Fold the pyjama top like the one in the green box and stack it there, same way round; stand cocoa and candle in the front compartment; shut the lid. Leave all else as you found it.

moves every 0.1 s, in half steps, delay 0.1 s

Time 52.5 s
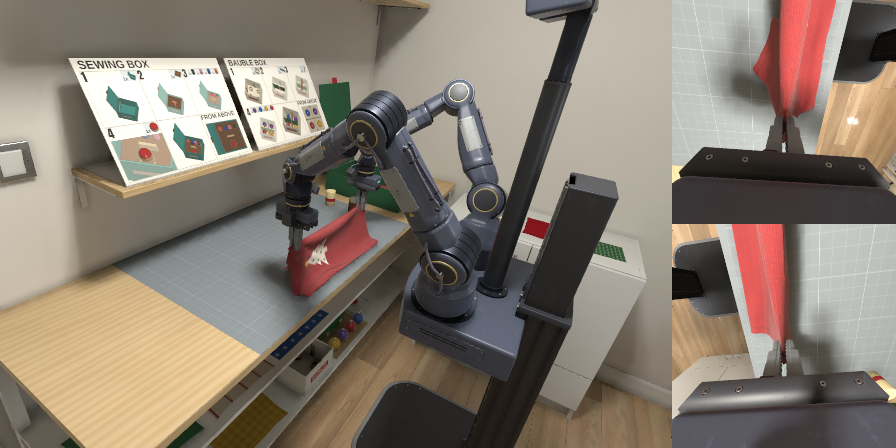C527 R537638564501600500417501555006e603537564 L485638486499600500584500445004e524535433

R523476485 L526476484
R523476485 L525478486
R524478483 L526478484
R526480484 L526480484
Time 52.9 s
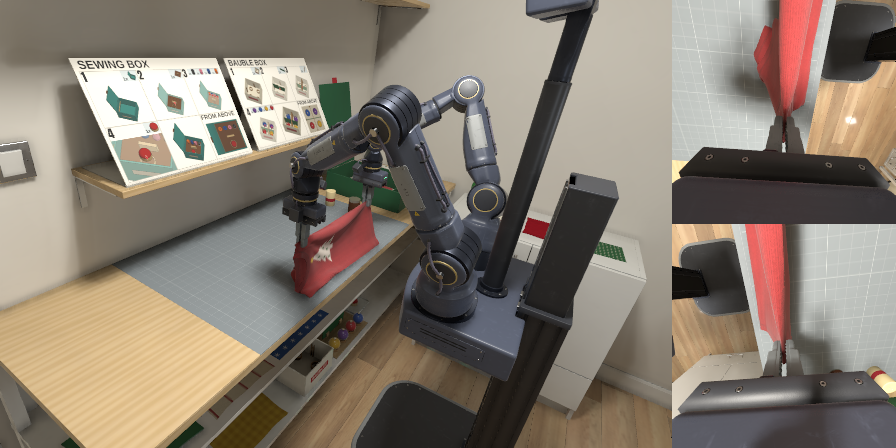C527 R542633561501600500417501555006e608533561 L490633483499600500584500445004e529532429

R526482484 L526480484
R523484485 L524482483
R520486486 L521486484
R519488489500498500500 L520490487
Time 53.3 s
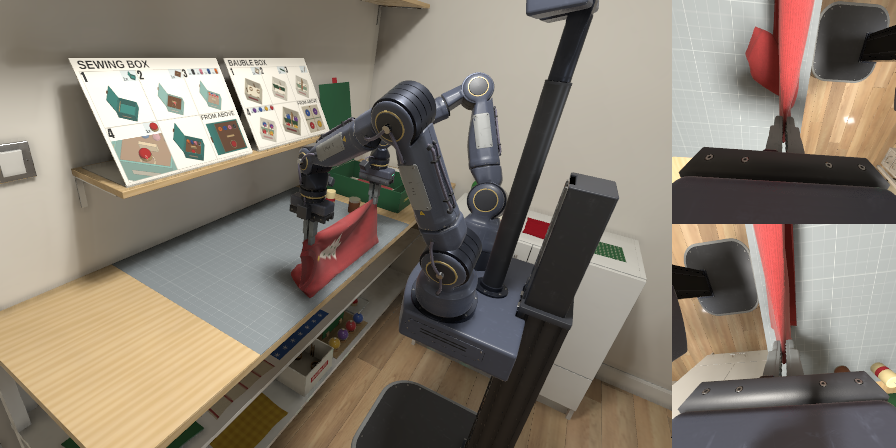C527 R547629558501600500417501555006e614530558 L495629479499600500584500445004e534529425

R516490490 L516492490500498500500
R512492493 L512492493
L507494495
R504498497
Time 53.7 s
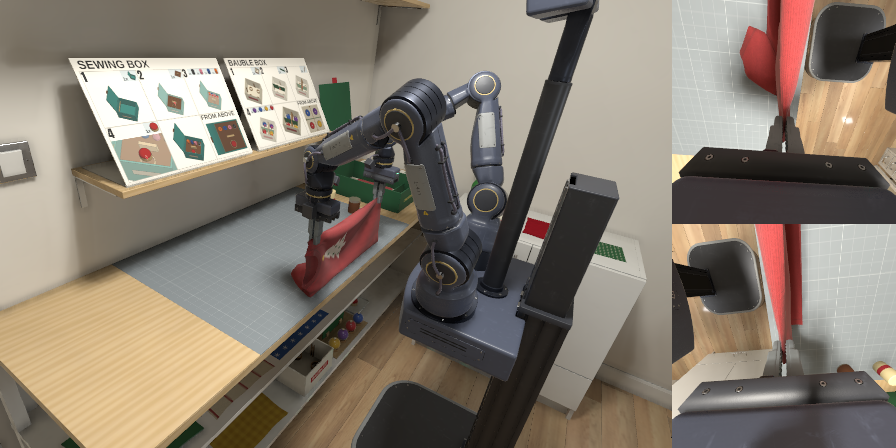C527 R550627556501600500416500555006e617529557 L498627477500600499584500446004e537528423

L503500499
hold
hold
hold
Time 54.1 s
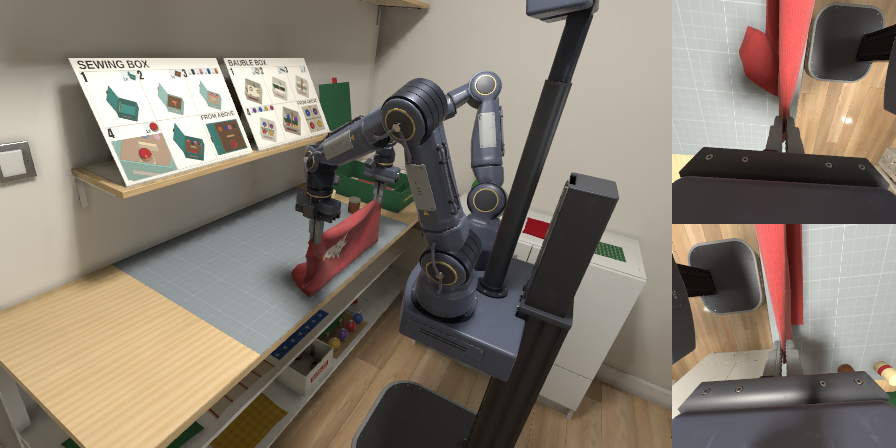C527 R550627556501600500416501555006e617529557 L499627477500600499584500446004e538528423

R502500501
R504500502
hold
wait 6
R496498503 L497498501
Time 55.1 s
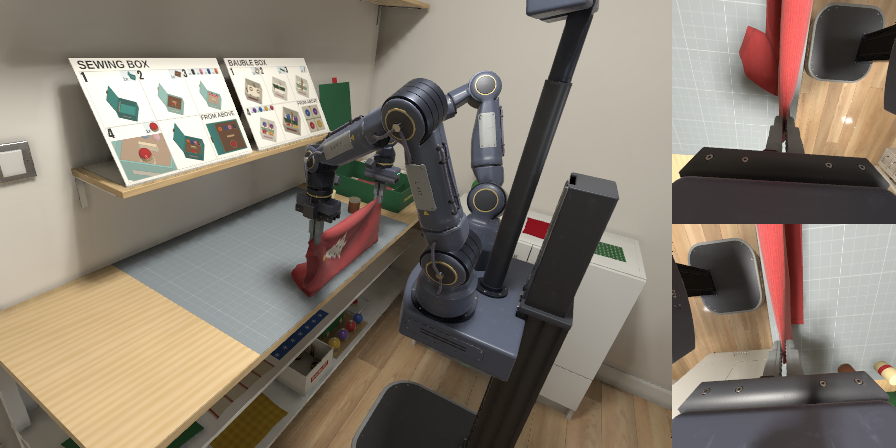C527 R550628556501600500416501555006e617529557 L499627477500600499584500446004e538528423

R493500505498500499500 L493500505499500497500
R490502506 L489502508
R488502507497500496500 L488502507499500497500
R485502508 L488502507497500496500
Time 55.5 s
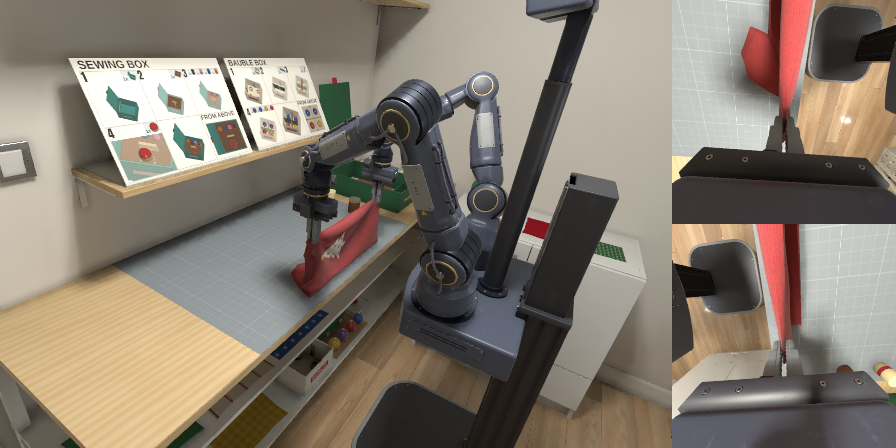C527 R548628558501600499416502555006e616530558 L497628478501600499584499446004e536528424

R485504508497500496500 L484504510497500496500
R481506511497500496500 L482506514497500496500
R480506513497500496500 L480508513498500495500
R480508513497500496500 L480508513498500495500
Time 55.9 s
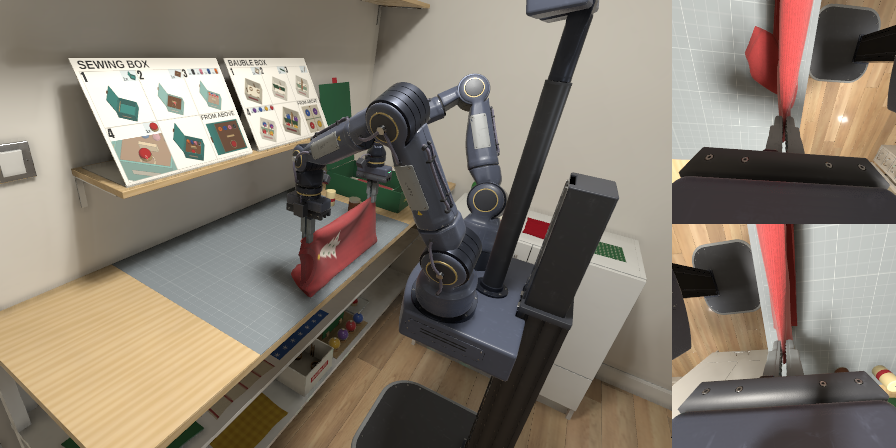C527 R544629560504600497416505554006e611532560 L493629481504600497584495446004e531530427

R479508512496500494500 L480510513496500494500
R481510511496500494500 L480510513496500494500
R481512511496500494500 L481512511495500493500
R484514510495500493500 L484514510495500493500
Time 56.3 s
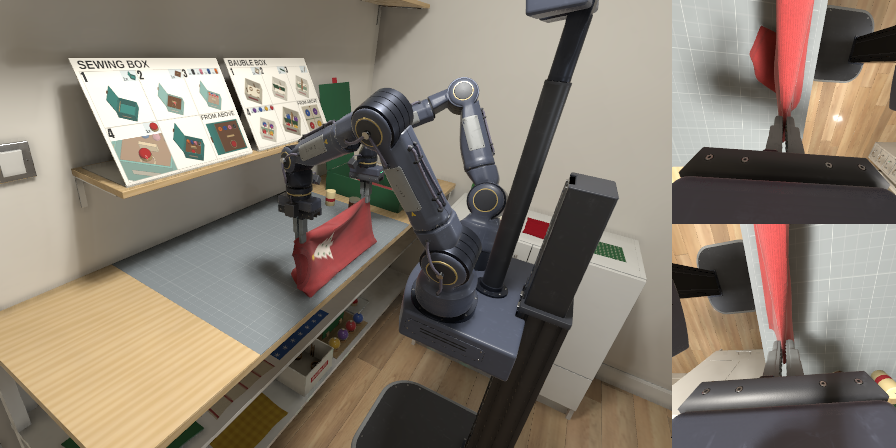C527 R540631562509599494417510554006e605535563 L488631484509599495584489446004e526534432

R483516512495500491500 L486518511495500493500
R485520513495500491500 L483520512495500491500
R486520511495500493500 L484520510495500491500
R486522511495500493500 L485520508493500492500
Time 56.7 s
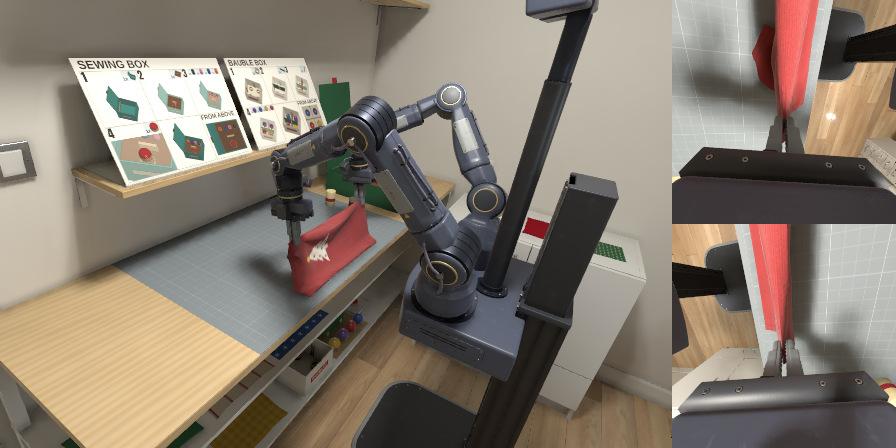C527 R536635565515598490418518554006e597540566 L485635486515598491583482447004e520539437

R486522511495500491500 L487520509493500492500
R485522508495500491500 L486522511495500493500
R485522508493500492500 L487524509495500491500
R487522509493500492500 L488522507495500491500
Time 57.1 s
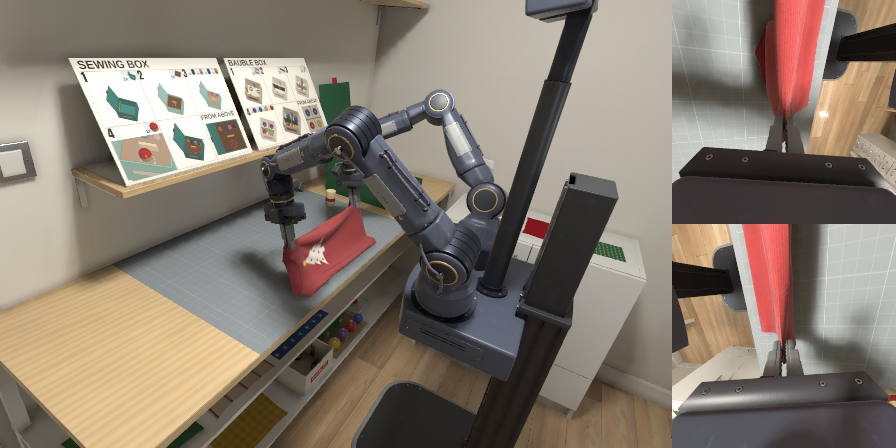C527 R532640567521597487419525553006e590546568 L481640488521597487581475447004e514545443

R488522510494500490500 L488522507494500490500
R489522508495500491500 L487522509494500490500
R488522507494500490500 L487522509494500490500
R488522507494500490500 L489522508494500490500
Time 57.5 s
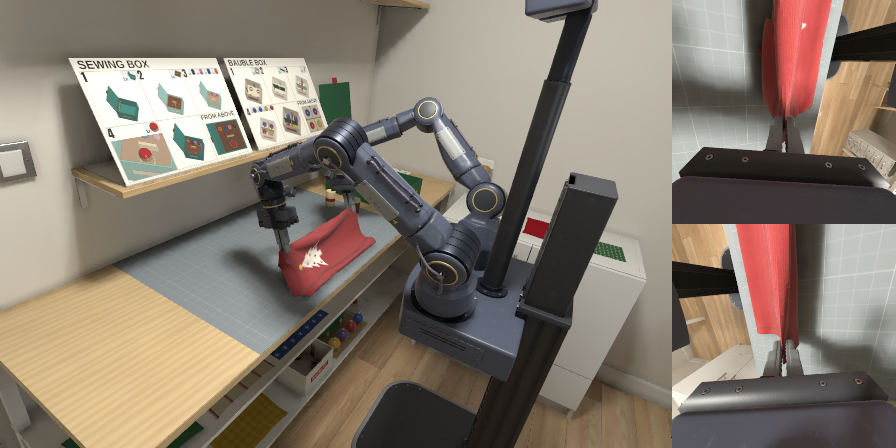C527 R529645569528594482421533551006e584553570 L478645490528594482579467449004e509552448

R489524508494500490500 L489522508494500490500
R490524506494500490500 L490522506494500490500
R490524506494500490500 L490522506492500489500
R490524506494500490500 L490524506492500489500
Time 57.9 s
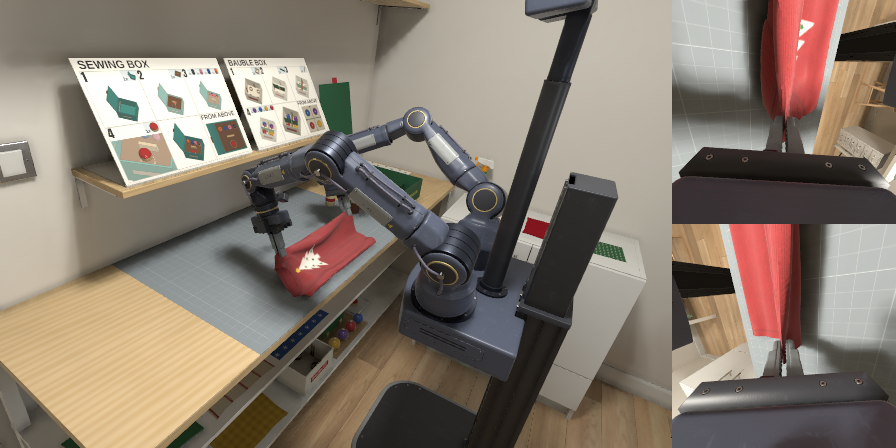C527 R526650571535591477424542550006e577562571 L475650492535591478576458451004e504560454

R492524507494500490500 L490524506494502490500
R492524507494500490500 L491524505494500490500
R491524505494500490500 L493524505492500489500
R491522505494500490500 L493524505494500490500
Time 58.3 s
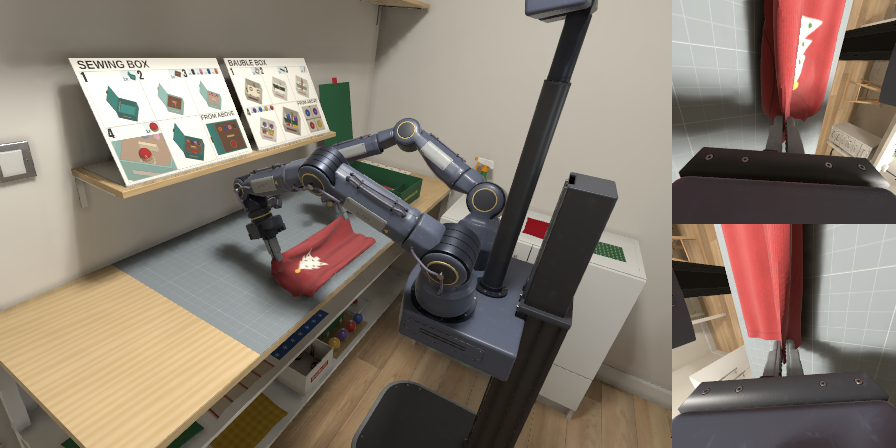C527 R524655573541587473427549547006e571571572 L473655494542587473573450453004e501571459

R494522504494500490500 L494524504494500490500
R496522504494500490500 L495522502493500492500
R496520503495500491500 L496520503495500493500
R496516503496500494500 L496516503496500494500
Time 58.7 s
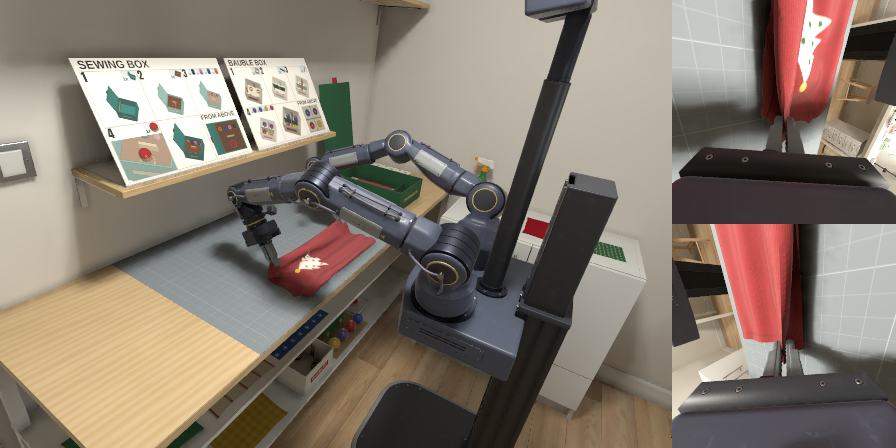C527 R522660574548582469431557545006e565581571 L471660495548582469569443455004e499582465

R497514501496500494500 L499514502496500494500
R500512500496500494500 L500512500496500496500
R500510500 L500510500497500496500
L503504499499500497500
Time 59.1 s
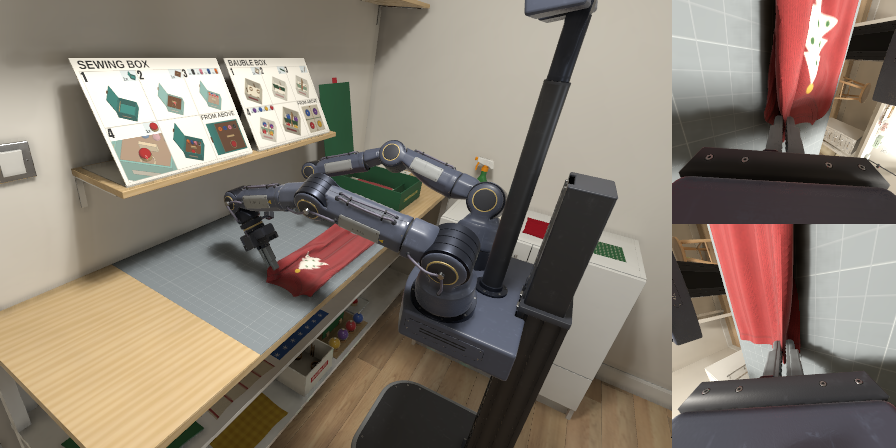C527 R521664574551579467434561543006e561590569 L470664495551579467567439457004e499590468

R503500499500500500500
hold
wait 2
R504494496 L504492497
R507486495501500503500 L506486496501500503500
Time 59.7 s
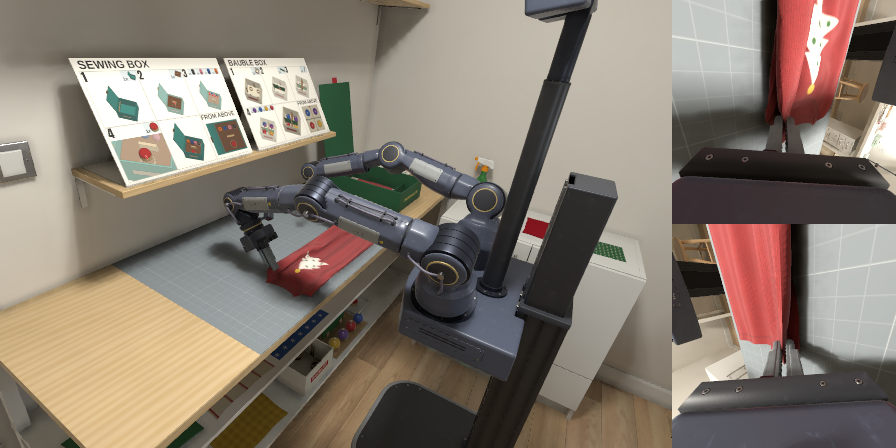C527 R521664575551579467434561543006e561591569 L470664495552579467566439457004e499592469

R510478494502500505500 L510480494502500505500
R512474495504500506500 L512474493504500506500
R513472491504500506500 L513470491504500506500
R514470489504500506500 L516468490504500506500
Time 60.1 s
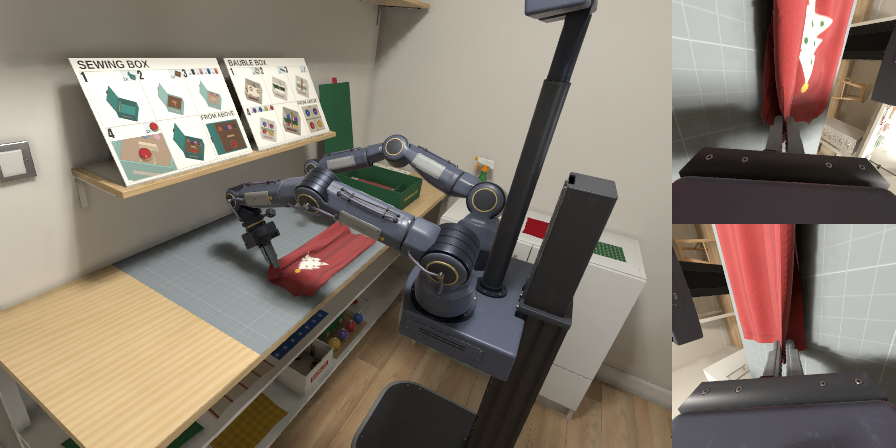C527 R523660574549581468432559544006e564584570 L472661495549581468568441456004e499584466

R516468490505500507500 L516468490505500507500
R519466489505500507500 L517466488505500507500
R519468489505498507500 L517468488505500507500
R520468487505500507500 L519468489505500507500
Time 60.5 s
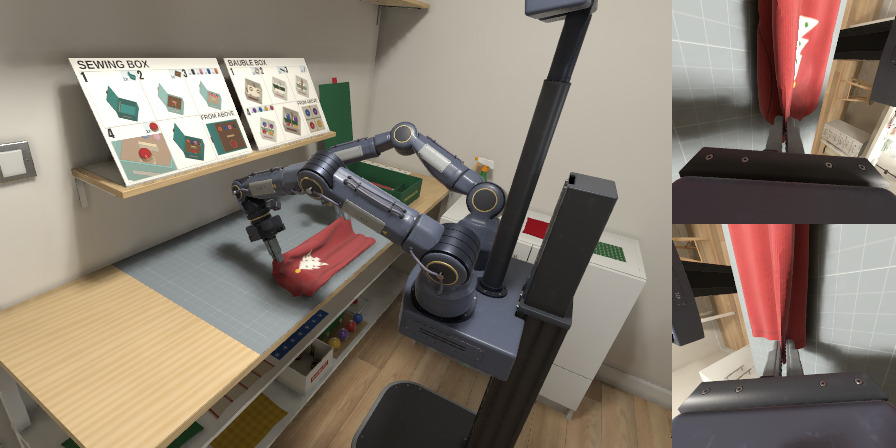C527 R526654571545584471429554546006e569573571 L474654493545584471571446454004e501572461

R520470487504500506500 L520470487504500506500
R520470487504500506500 L520470486504500506500
R520470487504500506500 L520470486504500506500
R520470486504500506500 L522470486504500506500
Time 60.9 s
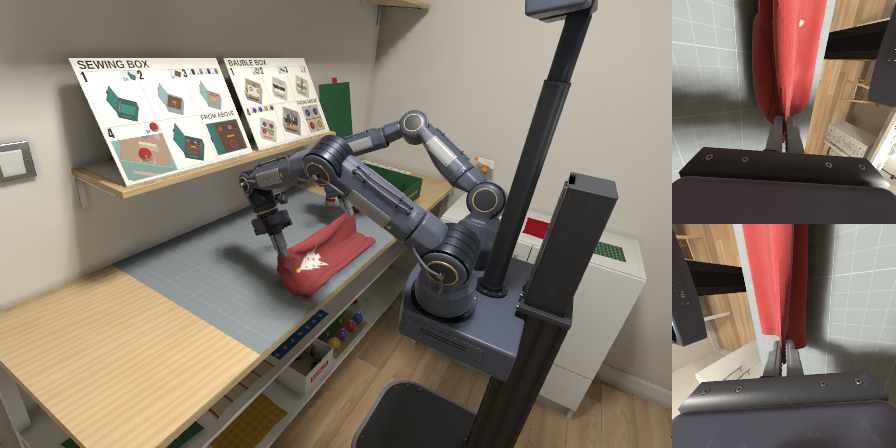C527 R529648569541587474427549547006e575563571 L478648490541587473573451453004e504562455

R523470485504500506500 L522470486504500506500
R525472486504500506500 L523472485504500506500
R525472486504500506500 L523472485504500504500
R523474485503500504500 L523474485504500504500
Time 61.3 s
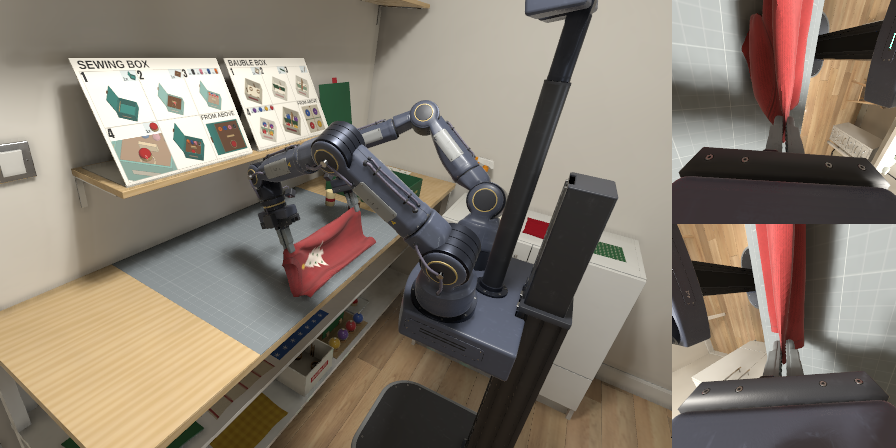C527 R533643567537590476425545549006e582555570 L482643488537590476575456452004e508553450

R524474483503500504500 L524474483504500506500
R526474484504500506500 L526474484504500506500
R526474484504500506500 L526474484504500504500
R526476484504500506500 L526476484503500504500
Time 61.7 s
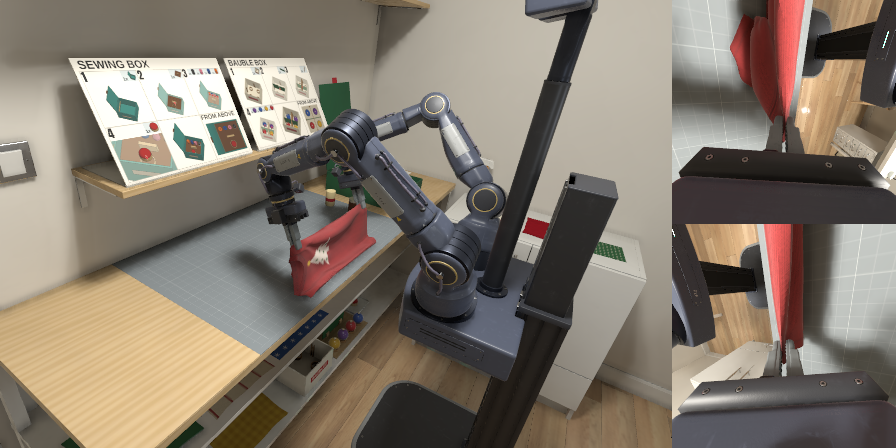C527 R538638563534591478423541550006e589548569 L487638485533592478577460450004e513546444

R523480485 L523480485502500505500
R520484486503500504500 L522484486502500505500
R517486488 L517486488503500504500
R513488491501500503500 L513488491
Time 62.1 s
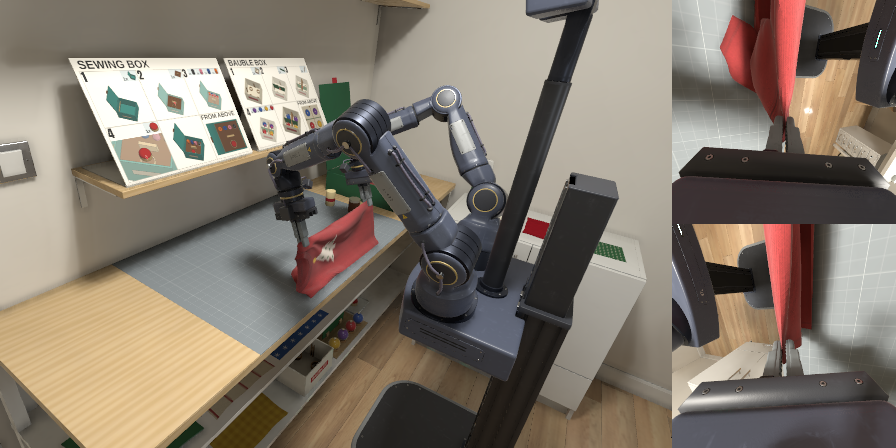C527 R543633560531593480422537550006e595542567 L492633482530593480578464450004e518540439

R509492495 L507492495502500501500
hold
hold
L503500499
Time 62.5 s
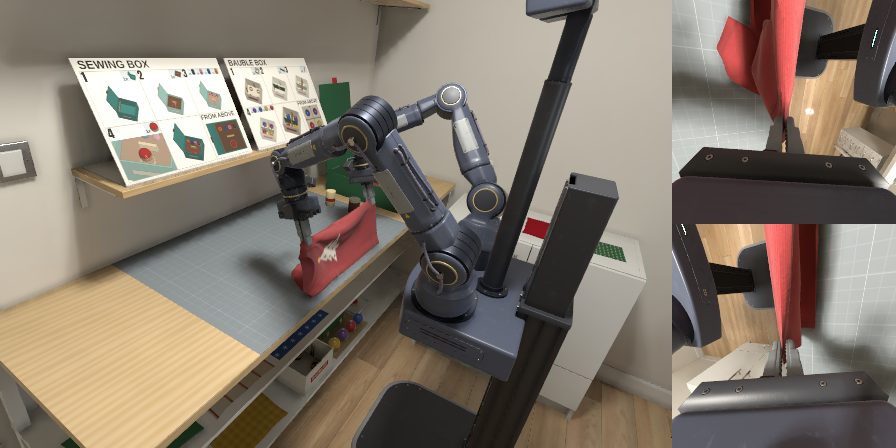C527 R545632559529594481421535551006e598540566 L494631480529594481579466449004e520539437

R503500499502500501500
hold
hold
hold
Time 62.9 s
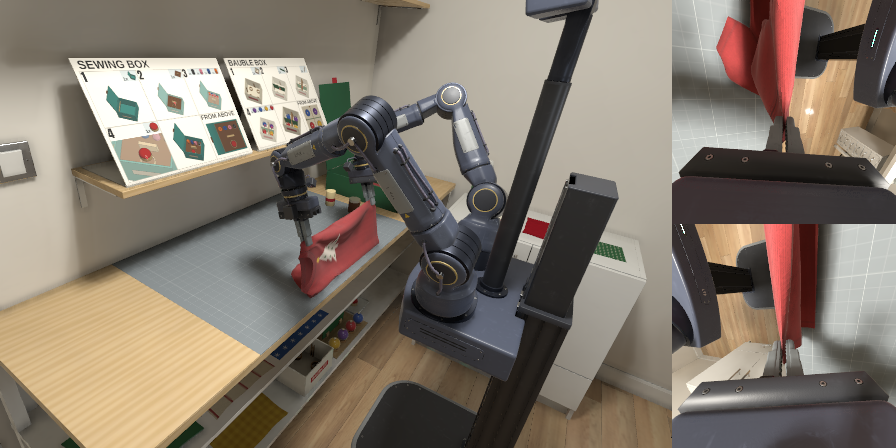C527 R545632559529594481421534551006e598540566 L494632480529594481579466449004e520539437

hold
hold
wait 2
R501502498498500499500 L501504498498500499500
R501508498497500496500 L501508498497500496500
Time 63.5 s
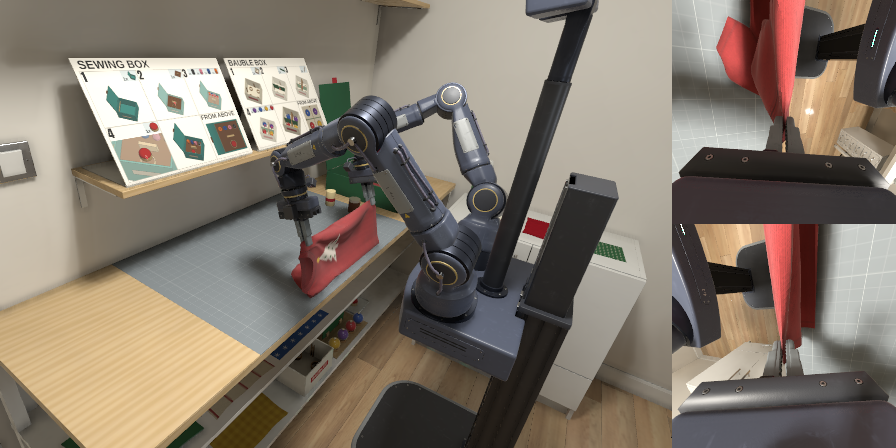C527 R545632559529594481421534551006e598540566 L494632480529594481579466449004e520539437

R500512500496500494500 L500512500497500496500
R500514500496500494500 L500514500496500494500
R500516500496500494500 L500516500496500494500
R499518502496500494500 L500518500495500493500
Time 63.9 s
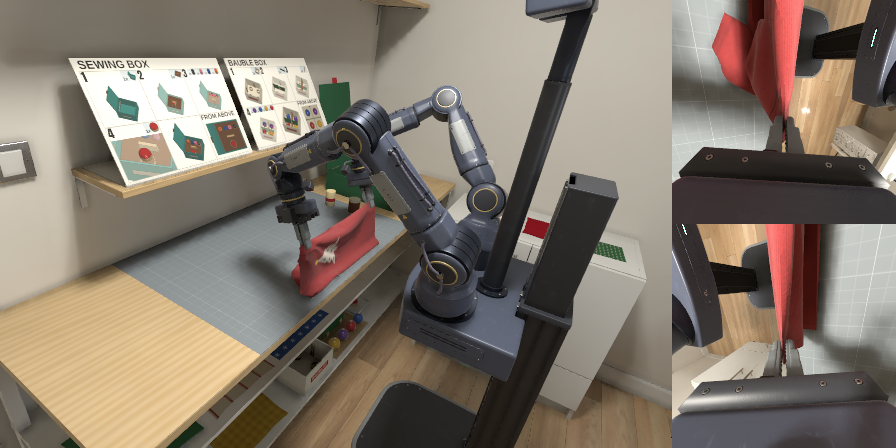C527 R545635559533592479423539550006e595543567 L493635480533592479577461450004e517541439

R499522502495500491500 L499522502495500493500
R499524502494500490500 L499524502494500490500
R496524503494500490500 L497524501494500490500
R496524503494500490500 L496524503494500490500
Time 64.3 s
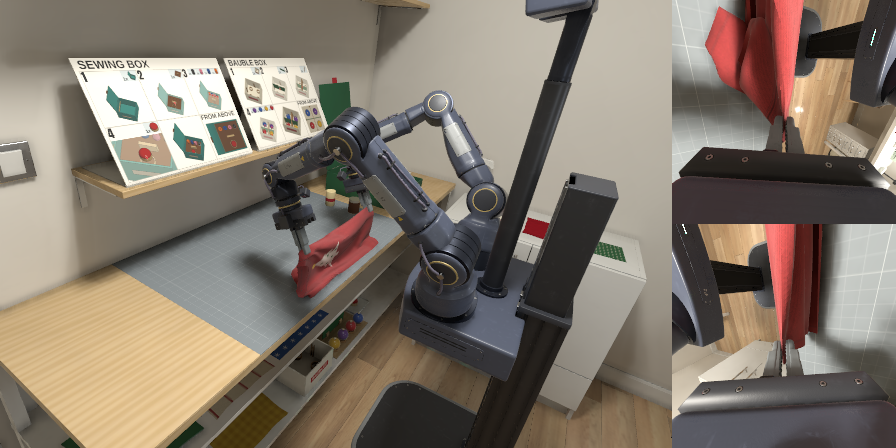C527 R544640560539589475425546548006e590547569 L493640481539589475575454452004e513545443

R496524503494500490500 L496524504494500490500
R496524504494500490500 L496524504494502490500
R493524505495500493500 L494524504495502493500
R493524505496500494500 L492524503495500493500
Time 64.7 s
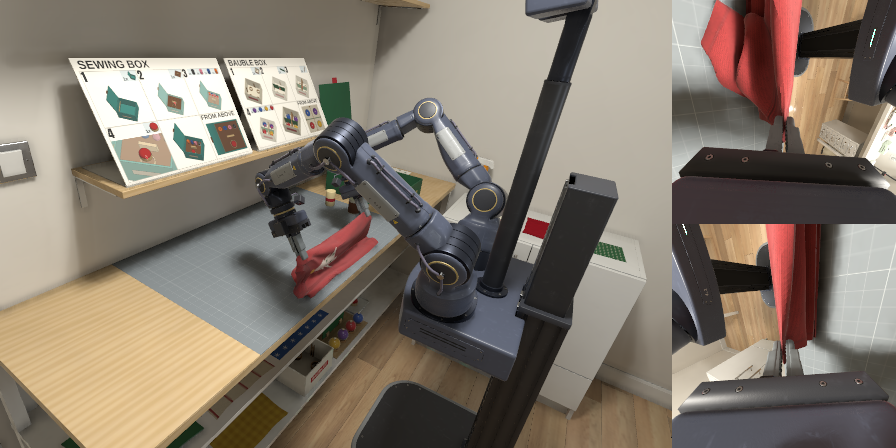C527 R543645561545584471429554546006e584554571 L492645482545585471571447454004e509552448

R491524505498500495500 L491524505496500494500
R490524506498500495500 L490524506496500494500
R490522506496500496500 L490522506496500496500
R489522508496500496500 L489522508496500496500
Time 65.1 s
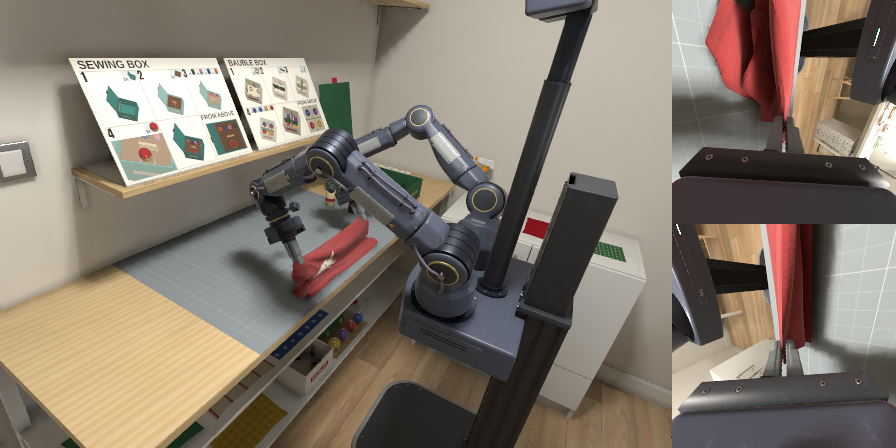C527 R540650562549582469432558545006e579560572 L489650483549581468568442455004e505559452

R488520507496500496500 L489520508498500495500
R487518509498500495500 L488520507498500495500
R486518511499500497500 L485518508
R484516510 L483516512
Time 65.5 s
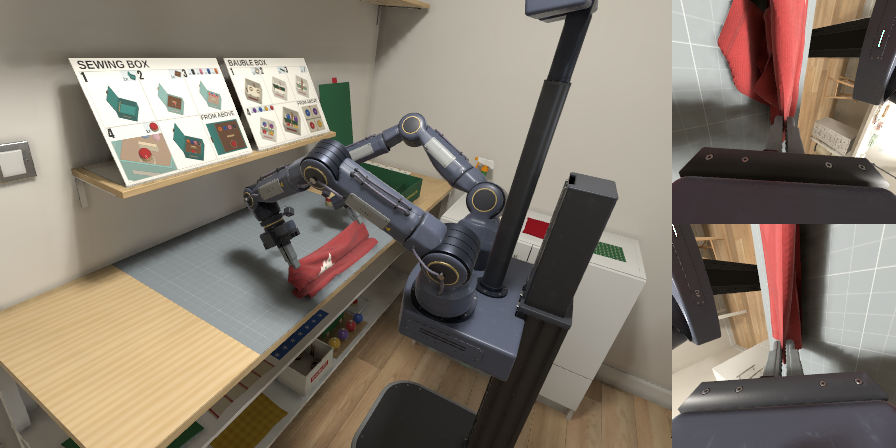C527 R537655564551579467434561543006e574567573 L486655485551579467566439457004e502566455

R483516512 L482514514
R480514513 L480514513
R480514514 L480514513
R478512514 L480512513
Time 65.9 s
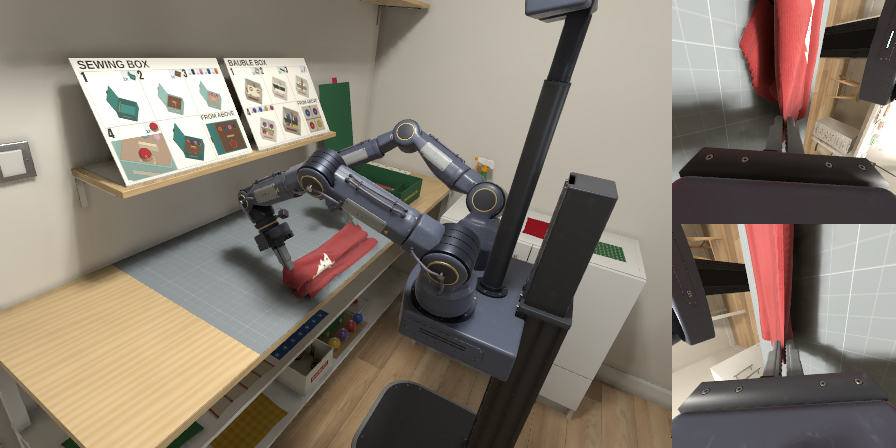C527 R533658567551579467434561543006e571572572 L482658488551579467566439457004e500572459

R480510514 L480510514
R480510513 L480510514
R480510513 L480510514
R478510514 L480510513
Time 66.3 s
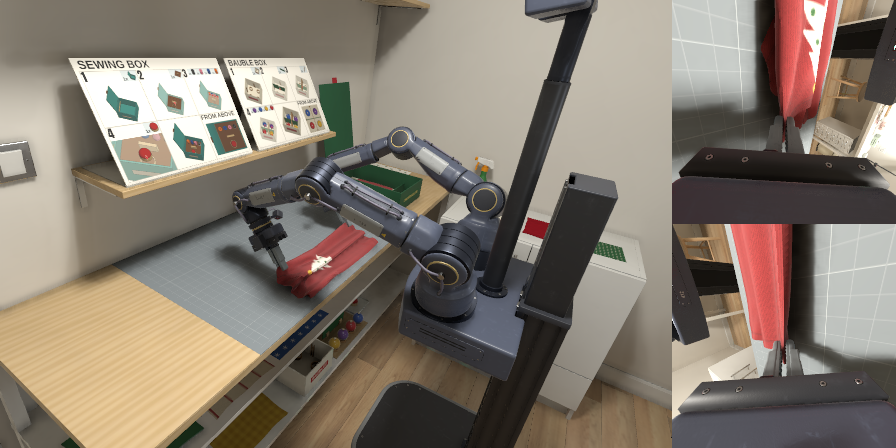C527 R528660570551579467434561543006e567578572 L477661491551579467566439457004e499578462

R480508514 L480508514
R480508513 L480506513
R483506512 L483506512
R484506510 L484506510
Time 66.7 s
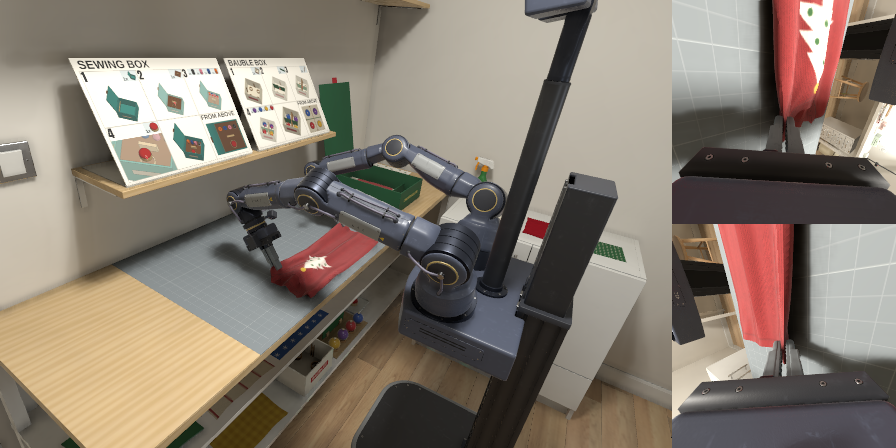C527 R523663573551579467434561543006e563585570 L472662494551579467566439457004e499586466

R487504509 L487504509
R489502508 L489502508
R490502506 L490502506
R494502504 L494502504
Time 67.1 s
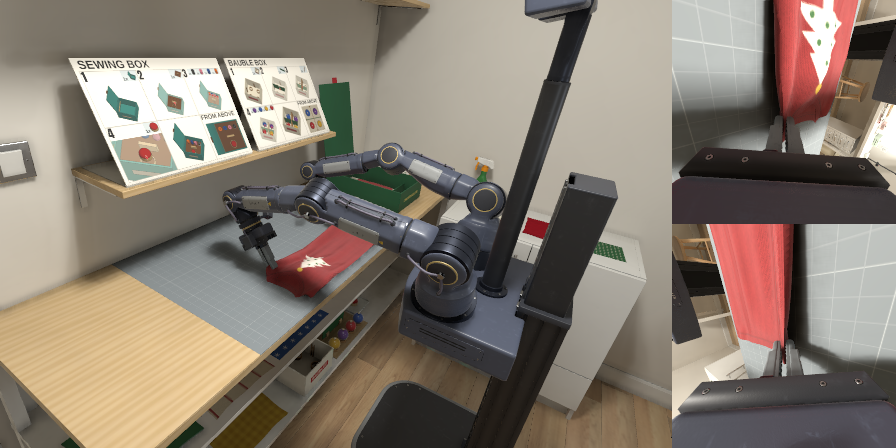C527 R520663575551579467434561543006e560592568 L469663497551579467566439457004e499594470

R497500501 L497500501
hold
R503498499
hold
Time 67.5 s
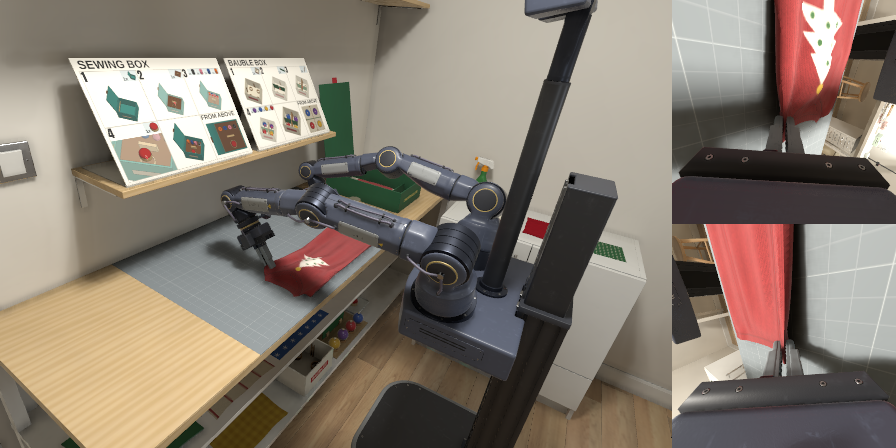C527 R519664576551579467434561543006e559594567 L468664497551579467566439457004e500598472

hold
hold
L506498496
hold
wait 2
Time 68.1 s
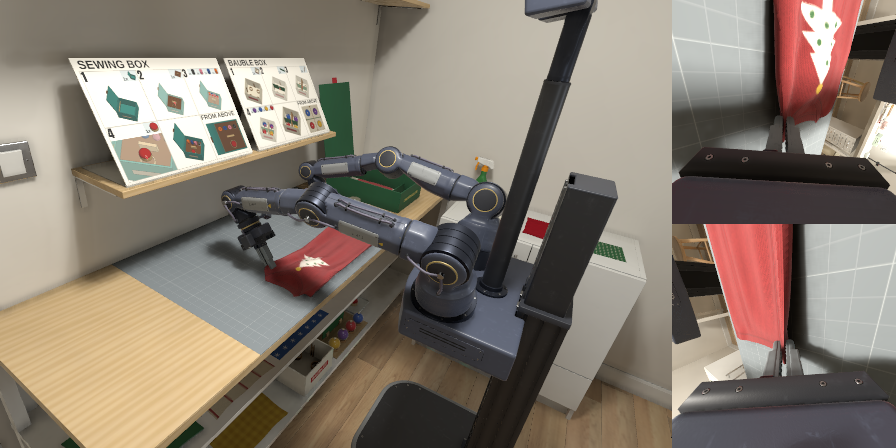C527 R519664576551579467434561543006e559595567 L468664497551579467566439457004e500597472

R503498499500500500503 L504498497500500500510
R503498499500500500509
hold
R505498498498500499513 L504496497498498499518
hold
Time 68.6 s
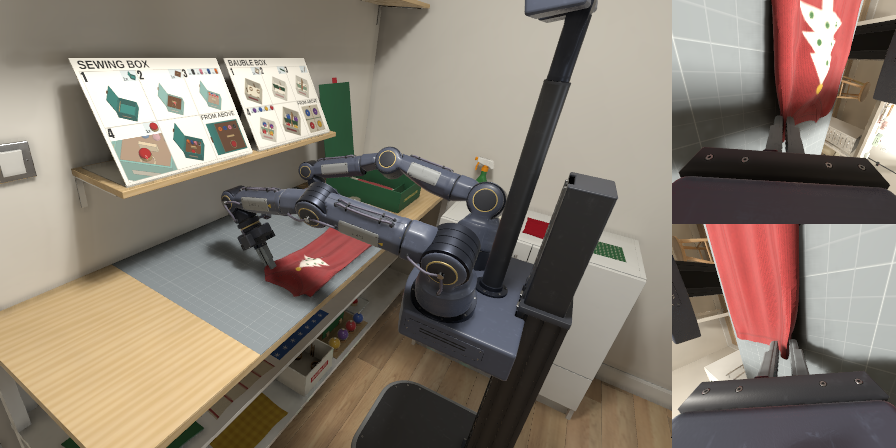C527 R519664576551579467434561543021e559595566 L468664497551579467566439457010e499597472

hold
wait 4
R504496497
hold
R504498497
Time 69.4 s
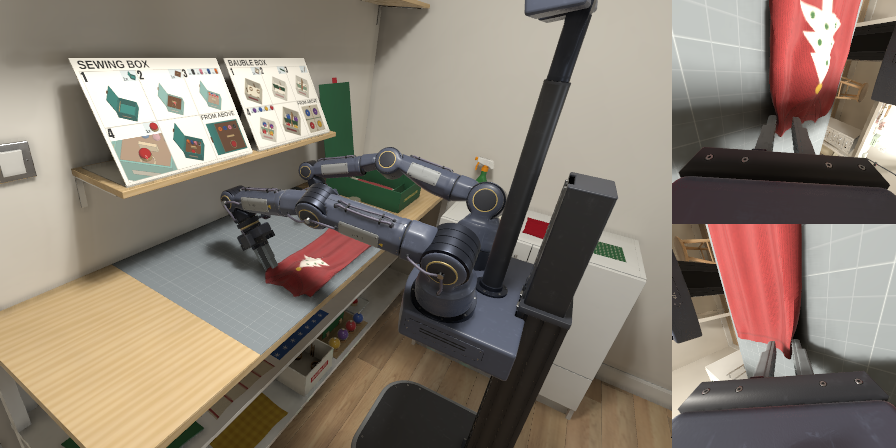C527 R519663576552579466434562543023e559595566 L468664497552578466566438458022e500598472

hold
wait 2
R499498502503500504500 L499498502503500504500
R494496504504500504500 L496496504504500506500
R490494506507500508500 L492494507506500510500
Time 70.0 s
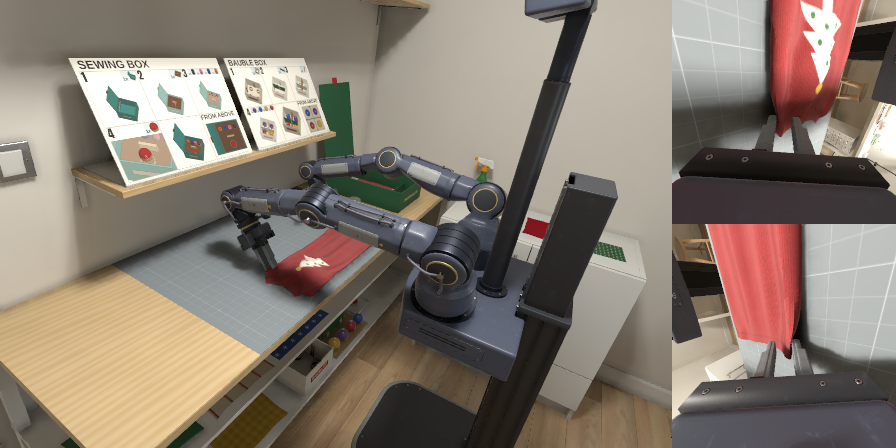C527 R519664576551579467433561543023e559595567 L468664497551579467567439457022e500598472

R489494508508500511500 L489494508507500512500
R488492510509500513500 L488492507509500513500
R487492509508500515503 L488490507511502514503
R488490507510500516500 L489490508510502516500
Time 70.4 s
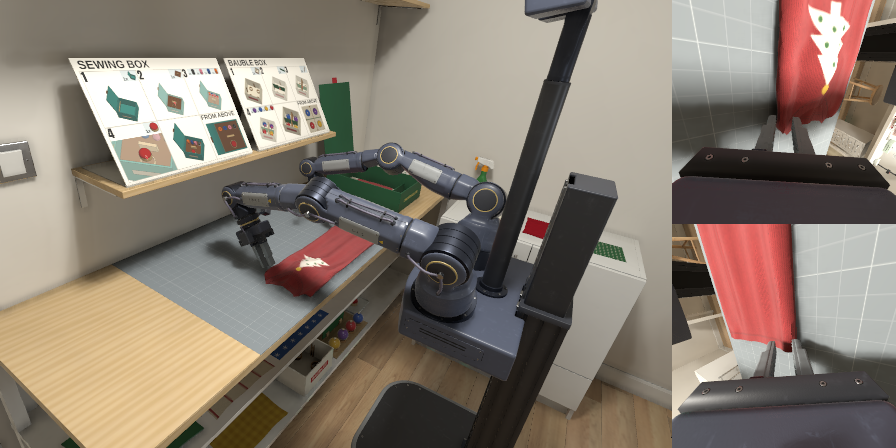C527 R516663578546584471429554546023e560591567 L465663499545584471571446455022e499592470

R490488506510500516504 L492488507510500516504
R493488505511500514500 L493488505511500514500
R493486505510500516500 L492486503511500514505
R494484504510500516500 L494484504510500516500
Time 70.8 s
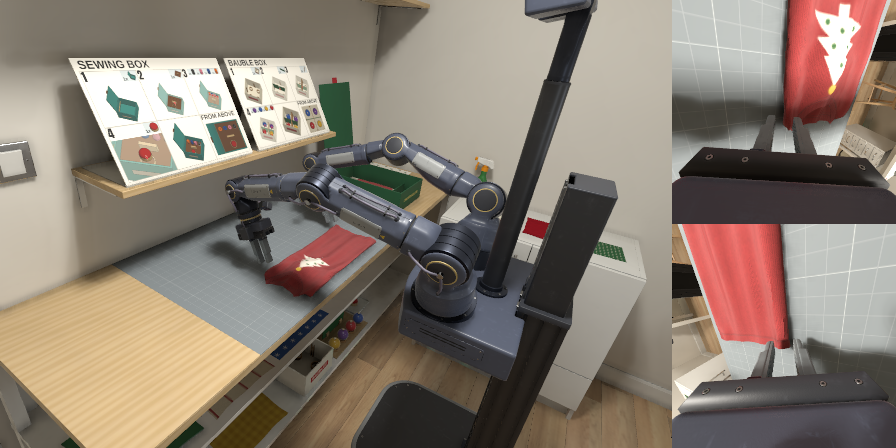C527 R513661580536591477424542549027e563582569 L462661501535591477576458450026e500583467

R496482504510500516504 L496482504510500516503
R499482502511500514500 L498480504511500514500
R500478500510500516503 L500480500511500514503
R504476497510500516500e530460508 L504476497510500516500
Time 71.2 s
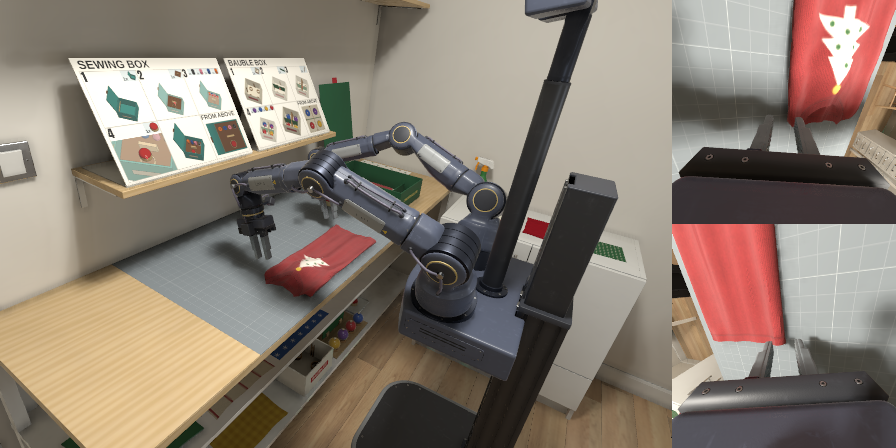C527 R512658581526595484420530552031e568573570 L461658502525595484580470448030e501573462

R506474496508500515503 L507474495510500516503
R512472493509500513500 L511472492511500514500
R516470490509500513500 L514470489509500513500
R517470488509500513500 L517470488509500513500
